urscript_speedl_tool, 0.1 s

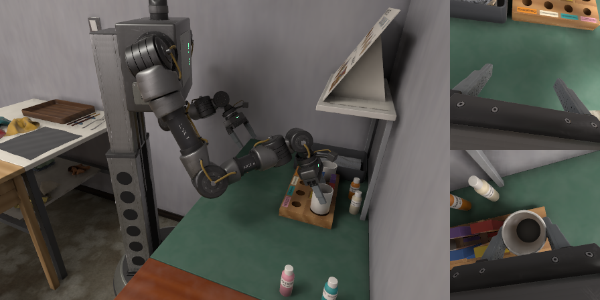R 335 571 802, 46 87 -19, -39 0 -92, 61. L 103 545 1168, 55 75 -36, -54 0 -84, 110. Base. Camera 668, 1 45 89, 100 -1 0

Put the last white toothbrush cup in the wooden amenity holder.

speedl(in_tool([-0.006, -0.001, 0.011, 0.00, 0.00, 0.00]), a=5) # right
rq_move(125) # right
speedl(in_tool([0.000, 0.000, 0.000, 0.00, 0.00, 0.00]), a=5) # left
rq_move(0) # left
set_base([0.000, 0.000, 0.00])
